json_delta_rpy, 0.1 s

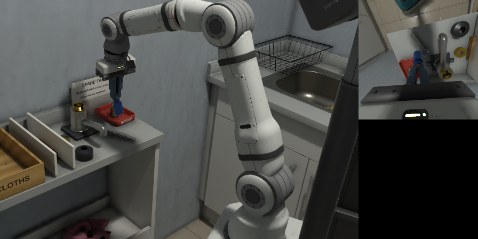R 584 -161 140, 8 -12 -99, 46 88 -7, 8. Camera -69 909 724, 33 -82 -47, -91 -41 7

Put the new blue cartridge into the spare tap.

{"arm": {"position": {"x": 8.7, "y": 4.6, "z": 4.5}, "rotation": {"roll": 1.9, "pitch": -0.2, "yaw": 8.0}, "grip": 0.00}}
